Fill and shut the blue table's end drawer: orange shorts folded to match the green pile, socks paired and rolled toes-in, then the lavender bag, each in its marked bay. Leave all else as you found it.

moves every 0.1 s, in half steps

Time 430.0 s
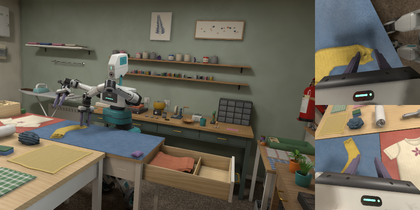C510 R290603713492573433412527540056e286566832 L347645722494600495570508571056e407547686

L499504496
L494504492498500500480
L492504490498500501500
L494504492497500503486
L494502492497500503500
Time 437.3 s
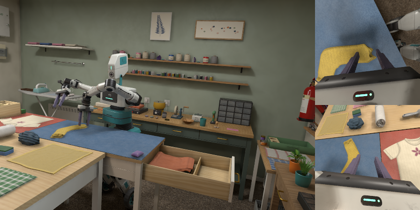C510 R290603713492573433412527540056e286566832 L345643720492599491570512571066e407546687

L500506500
L500506500
L500508500
L500508500
L500506500
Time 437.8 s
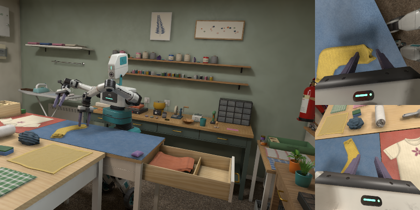C510 R290603713492573433412527540056e286566832 L345644721492599491570512571066e407547686

L500508500
hold
L500500500
hold
hold
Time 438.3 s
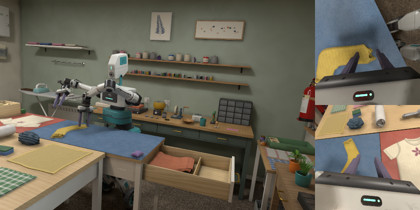C510 R290603713492573433412527540056e286566832 L345644721492599492570511571066e407547686

hold
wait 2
L499502498
L499506498500498502494
L497506497
L495506495500500500488
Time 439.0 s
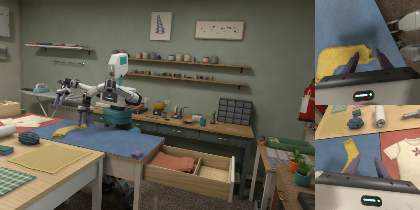C510 R290603713492573433412527540056e286565832 L345644721492599491569512571066e407547686

L493506494
L492504492498498501493
L492504492497500503500
L495504495497500503494
L494504492
